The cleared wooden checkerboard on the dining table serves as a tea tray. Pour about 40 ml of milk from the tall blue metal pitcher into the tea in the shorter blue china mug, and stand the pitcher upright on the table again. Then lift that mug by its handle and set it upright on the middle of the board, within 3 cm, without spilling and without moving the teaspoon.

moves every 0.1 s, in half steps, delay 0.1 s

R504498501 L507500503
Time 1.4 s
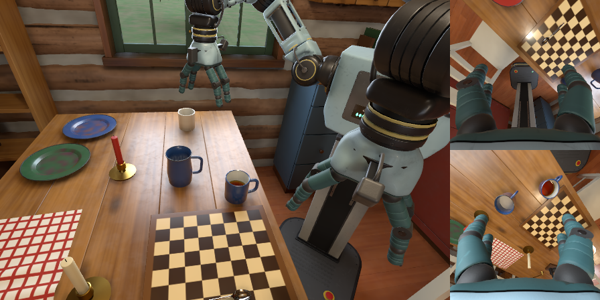C536 R491564401500600500581500442112t519434631i519566631m481566631r481434631e534505465 L546564299500600500419500558112t519566631i519434631m481434631r481566631e610532335

R504494501 L507496503
R504484501e497486496 L507486503e500488500
R502470500e497470496 L506470501e500472500
R502454500e497454496 L506454501e500456498
R504440501e497446496 L504442501e503446495
R504430501e500442498 L505434503e505440495
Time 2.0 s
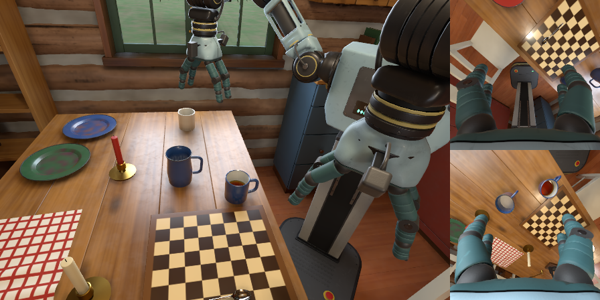C536 R491558401500600500581500442112t519434631i519566631m481566631r481434631e534498465 L546558299500600500419500558112t519566631i519434631m481434631r481566631e610526335

R504430501e499442496 L504432501e504438497
R504434501e499442496 L506434501e502440498
R502442502e497442496 L506440501e500444500
R502442500e497442496 L504442501e500444500
R502442500e497442496 L504444501e500444500
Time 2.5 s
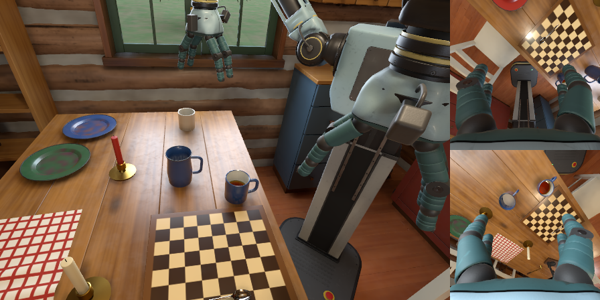C536 R491544401500600500582500442112t519434631i519566631m481566631r481434631e534486465 L546545299499600500418499558112t519566631i519434631m481434631r481566631e611512335

R504440499e497442496 L504442501e500444500
R504440501e500442498 L504440501e500444500
R504442501e498444498 L506442501e500444500
R504448501e498444498 L506448501e498448500
R504462501e496454499 L504462501e496458503
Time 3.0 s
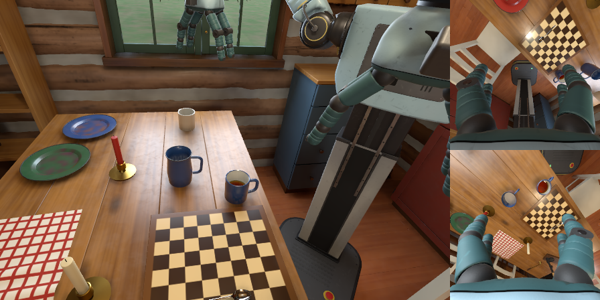C536 R491532401500600500581500442112t519434631i519566631m481566631r481434631e534473465 L546532299499600500419499558112t519566631i519434631m481434631r481566631e611500335

R504478501
L505492503
hold
hold
hold
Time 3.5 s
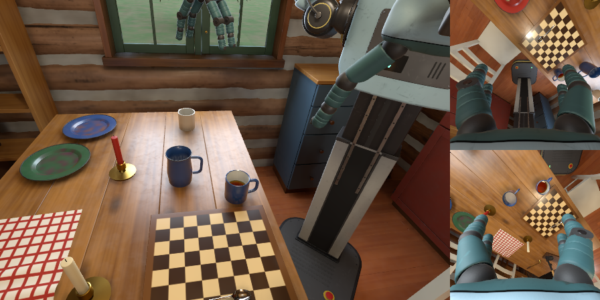C536 R491529401500600500582500442112t519434631i519566631m481566631r481434631e533470465 L546529299500600500419500558112t519566631i519434631m481434631r481566631e610497335

R502500502498496502500
R499504504495492505500e491520516
R494512511489484508500
R487522517484476511500 L507500503
R480536524478462514500
R477548529471450519500
